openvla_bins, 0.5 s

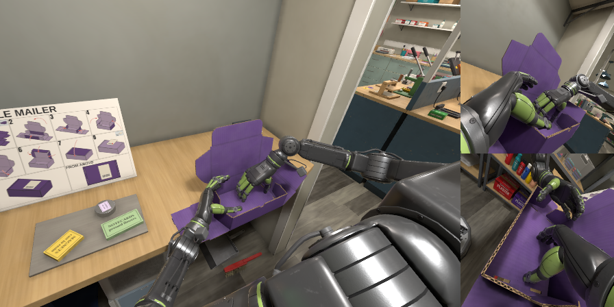R 90 153 802, -14 78 61, -88 19 -43, 87, tips 15 -5 124, 21 96 125, 4 96 125, -13 97 122, -28 98 106. L 6 128 694, 84 -17 52, 38 87 -33, 92, tips 15 6 124, 21 -100 125, 4 -100 125, -13 -101 122, -26 -91 108. Base. Camera 1454, 10 -81 -58

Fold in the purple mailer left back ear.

128 128 128 128 128 128 222 128 128 128 128 128 128 128 128 128 128 128 128 128 128 128 134 126 134 129 123 125 245 129 128 129 128 128 128 128 128 128 128 128 128 129 128 128 128 128 128
